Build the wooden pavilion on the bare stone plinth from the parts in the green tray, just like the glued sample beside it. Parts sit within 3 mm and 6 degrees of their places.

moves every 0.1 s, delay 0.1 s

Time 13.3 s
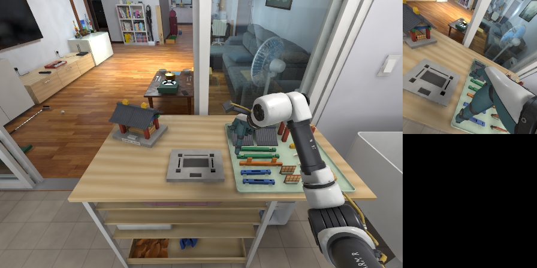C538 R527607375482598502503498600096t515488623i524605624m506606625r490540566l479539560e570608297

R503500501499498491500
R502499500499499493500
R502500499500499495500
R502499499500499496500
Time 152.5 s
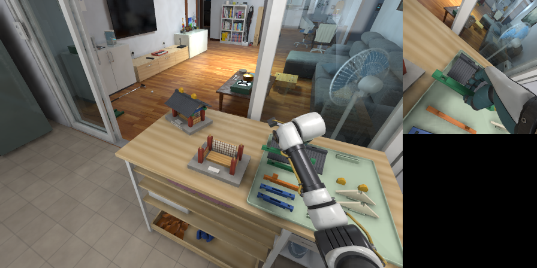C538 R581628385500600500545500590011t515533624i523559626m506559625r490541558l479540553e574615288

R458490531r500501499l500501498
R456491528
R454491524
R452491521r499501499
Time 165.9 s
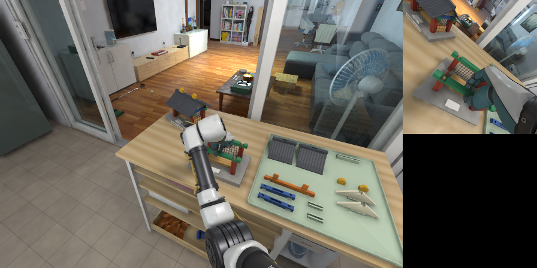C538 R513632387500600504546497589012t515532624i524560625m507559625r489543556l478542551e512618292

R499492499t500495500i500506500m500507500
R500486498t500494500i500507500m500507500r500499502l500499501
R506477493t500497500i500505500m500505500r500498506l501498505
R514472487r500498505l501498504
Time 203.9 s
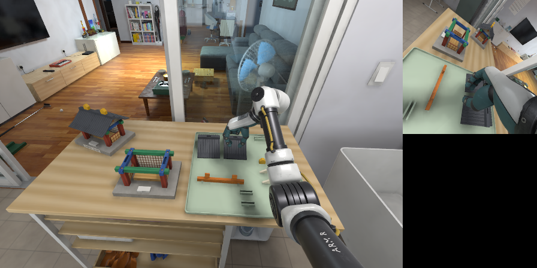C538 R529621387499600500405499532023t515528625i523566626m506565625r490540566l479539560e548602309

B494494482
hold
hold
hold
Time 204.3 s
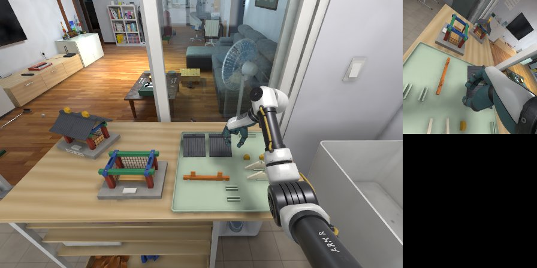C538 R528621387500600500405500532023t515528625i523566626m506565625r490540566l479539560e549602309

hold
hold
hold
hold
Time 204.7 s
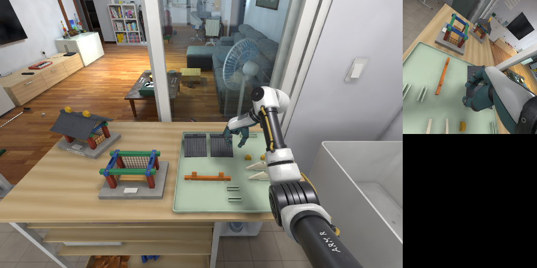C538 R529621387500600500405500532023t515528625i523566626m506565625r490540566l479539560e550602308

hold
hold
hold
R504500497500504500500
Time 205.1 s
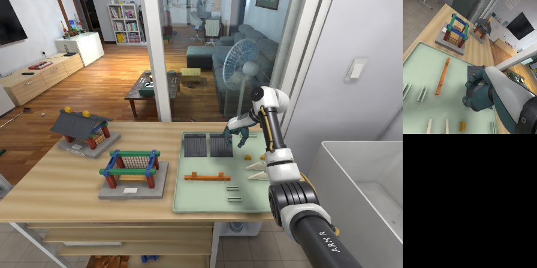C538 R529622387500600500405500532023t515528625i523566626m506565625r490540566l479539560e550602308

R508502495500509500500
R513505493500515500500
R516506492500518500500i501499500
R517507492500519500500
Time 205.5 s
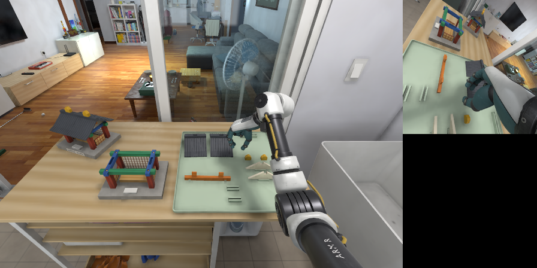C538 R534623385500600500412500547023t515528625i523566626m506565625r490540566l479539560e554606305

R517507492500519500500
R516506492500520500500
R516506492500520500500
R517507492500519500500
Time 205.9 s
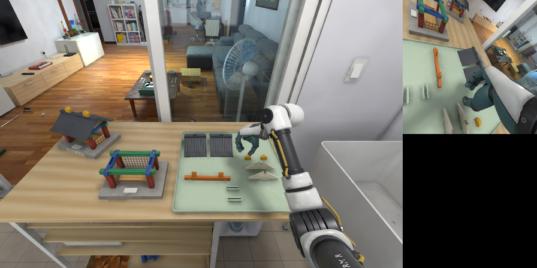C538 R542627382499600500432500573022t515528625i524565626m506565625r490540566l479539560e563614295

R517507492500519499500t500501500
R517507492500520499500
R517507492500520500500
R517507492500519500500
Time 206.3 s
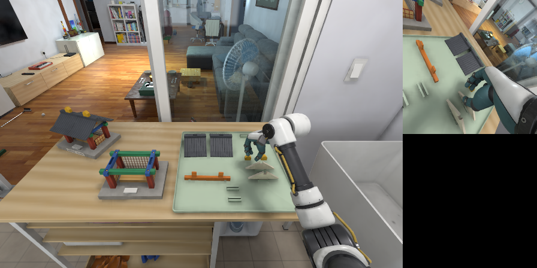C538 R549631379500600500452500588022t515528625i524565626m506565625r490540566l479539560e568618289

R517506492500519500500
R517506492500519500500
R517507492500519499500
R515512492500518499500
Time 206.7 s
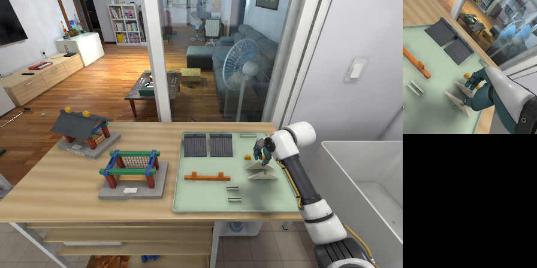C538 R557635376500600500482500598022t515529625i524565626m506565625r490540566l479539560e573621281

R514517493500517500500
R509518495500511500500
R503515497
R500508499500501499500
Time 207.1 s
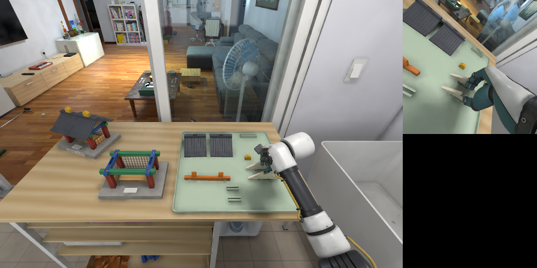C538 R561642374499600500499500600022t515529625i524565626m506565625r490540566l479539560e574624277

hold
hold
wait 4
R499502499t500501500i500499500m500499500
R499507499i499498500
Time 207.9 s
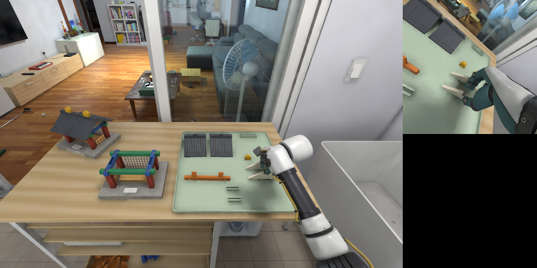C538 R562643375500600500499500600021t515529625i524565626m506565625r490540566l479539560e573624276

R499513498t500506499i499496499m500497499r500500499l500500499
R499515498t500503500i500497500m500497500r500499500l501500500
R499513499t500505499i500497499m500498499r500500499
R500509500t500503500i500496500m500496500r500500501
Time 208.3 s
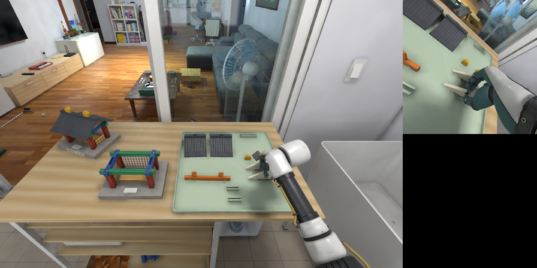C538 R561649374500600500499500600014t515532624i524562625m506563625r490540566l479539559e571626274

R500505499t500504500i500495500m500496500
hold
R499499499t500503500i500495500m500496500
Rt500504500i500495500m500496500
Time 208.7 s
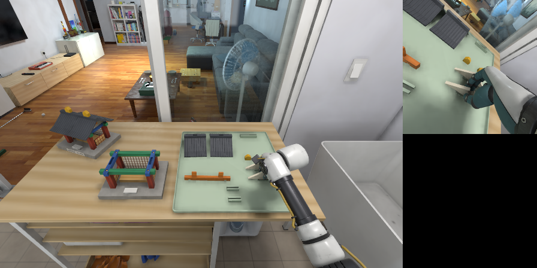C538 R562652374500600500499500600007t515536624i524557626m506559625r490540566l479539560e571627274

Rt500499500i500499500m500496500
Rt500502499i500498499m501500500
Rt501508497i499495498m500498498r500500498l500500499
Rt502516495i498493497m500496497r500500497l500500497
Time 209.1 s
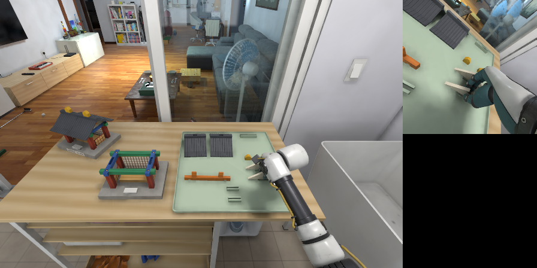C538 R562652375500600500499500600006t515535625i524556626m506556625r490540566l479539560e571627274

R499497499t502518494i498491497m499493497
R499492499r500500497l501500497
R498484499r500500497l501501497
R494473499500497500500i498490496m500493496
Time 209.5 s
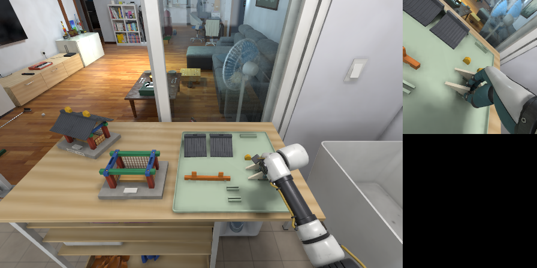C538 R562651374500600500499500600003t515538624i524556626m506556625r490540563l479539557e571627274

R486466499500494500500r500500497l500500498
R471470499500489500500r500500497l500500498
R458480498500484499500
R452486498500482499500m499493497r500501497l500501498
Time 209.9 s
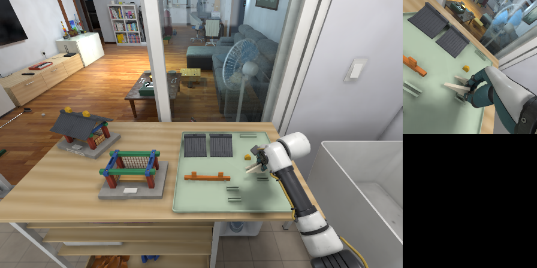C538 R555640374500600500490500600003t515538624i525555625m507556625r491540560l479539554e569625279

R451487499501481499500
R451487499501481499500
R452488498500481499500
R452488498500481499500r499501499l500501499
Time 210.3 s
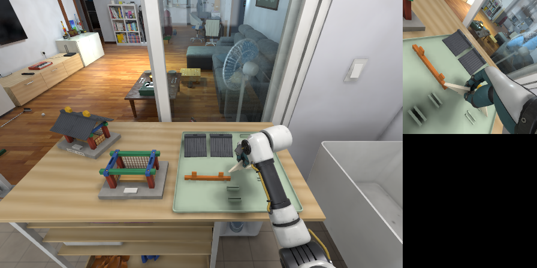C538 R535635374502600501464500593003t515538624i525555625m506556625r491541557l479540552e553627284

R452487498501481500500
R451487498501481500500
R452488498501482499500
R451487498501482499500r500502499
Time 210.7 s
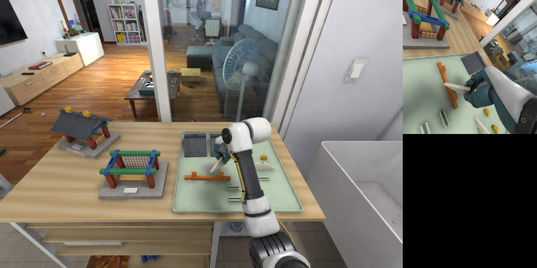C538 R515630374502600502439500579003t515538624i525555625m506556625r490542556l478541551e535625289

R452487498501481500500
R452487498501481500500
R452488498501481500500
R452488498501482499500
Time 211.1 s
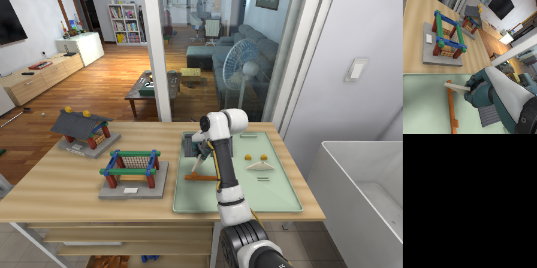C538 R492625374503600505417499557003t515538624i525555625m506556625r490543556l478541551e516617294

R451487498501481499500
R452487498501481500500
R452487498501481500500
R452488498501482500500
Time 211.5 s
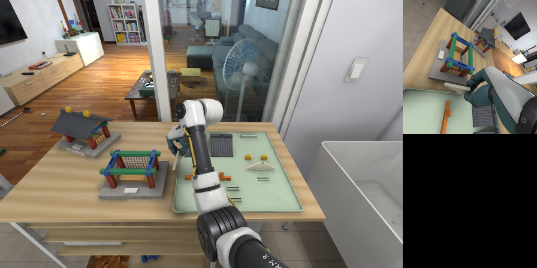C538 R474621374502600506406500534003t515538624i525555625m506556625r490543556l478541551e506610297

R453489498501482500500
R456494498501483501500
R462500498501485501500
R477507498501491500500
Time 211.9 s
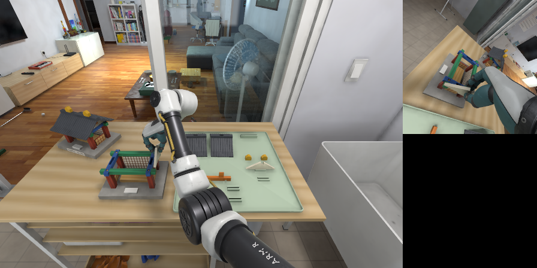C538 R454617373500600507400500508003t515538624i525555625m506557625r490543556l478541551e497597300

R491510498
R499507499
R500502499
Rt504516494
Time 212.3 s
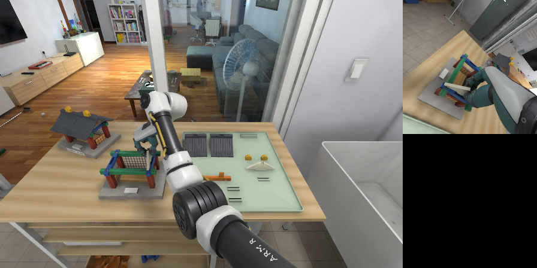C538 R448621373500600508400500500003t515538624i525555625m506557625r490543556l478541551e495594300

hold
hold
hold
hold
